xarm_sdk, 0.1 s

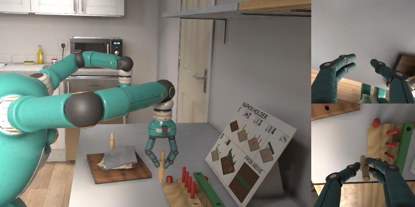R 527 -301 127, 1 -1 -100, 100 -2 1, 9, tips 0 -13 145, 12 14 147, -12 12 146. L 471 290 144, -1 0 -100, 26 -97 -1, 34, tips 0 26 146, 12 -25 147, -12 -25 146. Base. Camera 295 -1336 559, 19 96 -22, 98 -19 3
right.set_servo_cartesian([526.9, -301.1, 126.7, 179.7, 0.5, 89.0])
right.set_gripper_position(60)
right.move_thumb(0.0, -13.4, 145.5)
right.move_index(11.5, 13.6, 147.2)
right.move_middle(-11.5, 11.6, 146.4)
left.set_servo_cartesian([471.1, 289.6, 144.2, -179.7, 0.5, 15.1])
left.set_gripper_position(228)
left.move_thumb(0.0, 26.0, 145.5)
left.move_index(11.5, -24.9, 146.7)
left.move_middle(-11.5, -25.0, 146.3)
base.move(0.0, 0.0, 0.0)

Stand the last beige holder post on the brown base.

right.set_servo_cartesian([498.7, -259.6, 125.7, 179.9, 0.2, 89.1])
right.set_gripper_position(0)
right.move_thumb(0.0, 4.6, 136.5)
right.move_index(11.5, -4.3, 139.3)
right.move_middle(-11.5, -1.3, 140.5)
left.set_servo_cartesian([471.3, 289.8, 144.1, -179.7, 0.5, 15.1])
left.set_gripper_position(230)
left.move_thumb(0.0, 26.3, 145.3)
left.move_index(11.5, -24.7, 146.8)
left.move_middle(-11.5, -25.2, 146.2)
